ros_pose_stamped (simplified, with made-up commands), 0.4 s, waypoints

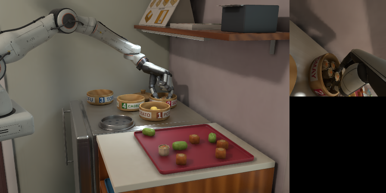R 820 -102 50, -20 -41 -89, 74 -66 14, 14, tips 22 42 176, 21 92 177, 9 63 91, -15 60 82, -31 58 74. Base. Camera -117 -1175 440, 59 77 -26, 79 -61 0
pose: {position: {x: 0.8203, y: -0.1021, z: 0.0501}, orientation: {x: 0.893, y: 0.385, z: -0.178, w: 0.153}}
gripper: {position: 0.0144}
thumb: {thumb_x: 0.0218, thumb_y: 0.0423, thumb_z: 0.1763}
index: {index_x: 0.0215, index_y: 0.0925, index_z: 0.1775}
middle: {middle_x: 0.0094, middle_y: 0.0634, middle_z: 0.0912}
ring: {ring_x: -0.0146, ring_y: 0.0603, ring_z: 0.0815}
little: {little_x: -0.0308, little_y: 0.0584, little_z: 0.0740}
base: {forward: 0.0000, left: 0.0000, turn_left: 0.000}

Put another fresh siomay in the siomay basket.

pose: {position: {x: 0.8219, y: -0.1014, z: 0.0429}, orientation: {x: 0.893, y: 0.385, z: -0.176, w: 0.152}}
gripper: {position: 0.0178}
thumb: {thumb_x: 0.0217, thumb_y: 0.0398, thumb_z: 0.1766}
index: {index_x: 0.0220, index_y: 0.0950, index_z: 0.1779}
middle: {middle_x: 0.0094, middle_y: 0.0635, middle_z: 0.0912}
ring: {ring_x: -0.0140, ring_y: 0.0599, ring_z: 0.0819}
little: {little_x: -0.0297, little_y: 0.0575, little_z: 0.0748}
base: {forward: 0.0000, left: -0.0001, turn_left: 0.000}
